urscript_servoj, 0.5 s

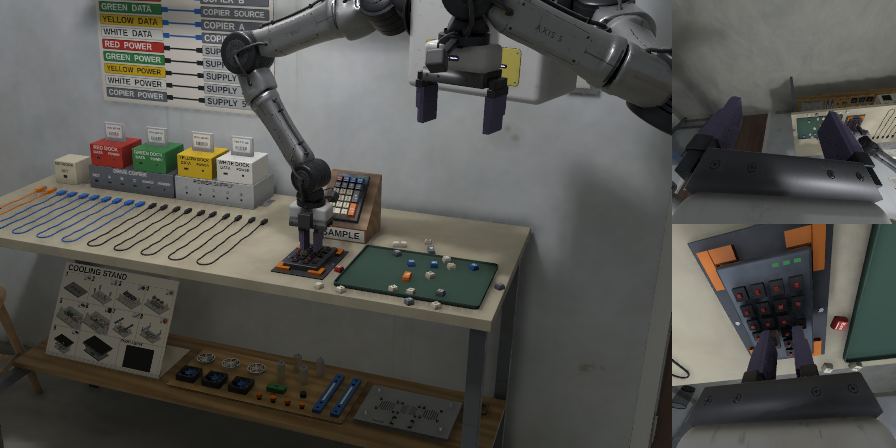R joints 36 71 -123 114 7 -39 -103, 98 -398 54, 0 0 -100, -31 95 0, 22. L joints 77 41 -58 102 85 -115 57, 523 225 538, 0 0 -100, 0 -100 0, 94. Torso joints 588. Base. Camera 1516 783 800, -74 -58 -35, -62 79 1
servoj([0.6201, 1.2444, -2.1408, 1.9903, 0.1200, -0.6864, -1.8031]) # right
rq_move(194) # right
servoj([1.3480, 0.7090, -1.0096, 1.7788, 1.4802, -2.0081, 1.0018]) # left
rq_move(0) # left
set_torso([0.588])
set_base([0.000, 0.000, 0.0000])

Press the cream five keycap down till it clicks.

servoj([0.6114, 1.2332, -2.1371, 1.9756, 0.1142, -0.6825, -1.7932]) # right
set_base([0.000, 0.000, -0.0003])
